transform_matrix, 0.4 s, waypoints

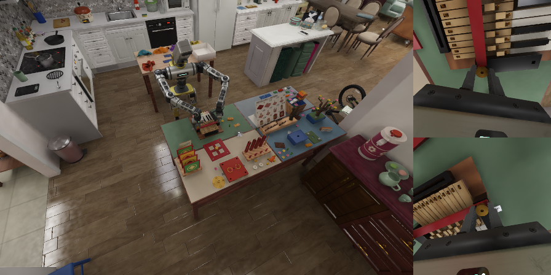R 548 1 82, 0 0 -100, -14 -99 0, 26. L 533 229 84, 0 1 -100, -96 27 0, 26. Base. Camera 1614 -349 1407, -55 23 -80, 36 93 3
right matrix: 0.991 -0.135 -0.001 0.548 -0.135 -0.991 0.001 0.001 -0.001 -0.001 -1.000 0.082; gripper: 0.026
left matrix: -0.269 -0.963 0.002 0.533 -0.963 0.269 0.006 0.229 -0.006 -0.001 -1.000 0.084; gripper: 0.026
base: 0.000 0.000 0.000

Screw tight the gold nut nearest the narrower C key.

right matrix: 0.589 -0.808 0.000 0.547 -0.808 -0.589 0.001 0.001 -0.001 -0.001 -1.000 0.082; gripper: 0.000
left matrix: -0.791 -0.612 0.001 0.532 -0.612 0.791 0.011 0.228 -0.008 0.008 -1.000 0.085; gripper: 0.000
base: 0.000 0.000 -0.001
